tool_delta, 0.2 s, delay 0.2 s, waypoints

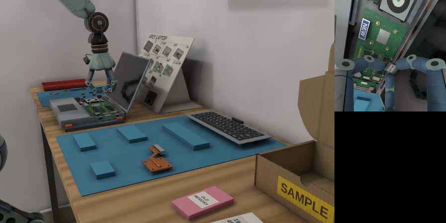R -234 274 1202, 6 100 3, 94 -6 34, 23, tips 0 -20 132, 18 9 133, -17 9 132. Base. Camera 345, 0 28 96, 100 2 0

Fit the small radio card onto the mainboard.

R422504521498500501484t500500500i496499498m503500498 B501500499
